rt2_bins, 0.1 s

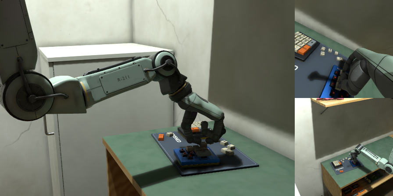R 585 16 46, 0 0 -100, 91 -41 0, 3, tips 22 39 129, 25 69 131, 8 53 78, -13 50 69. Camera 62 -713 394, 42 88 -23, 90 -44 -2

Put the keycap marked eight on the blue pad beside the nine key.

0 128 128 127 128 128 128 255 128 128 128 128 128 128 128 128 128 128 128 128
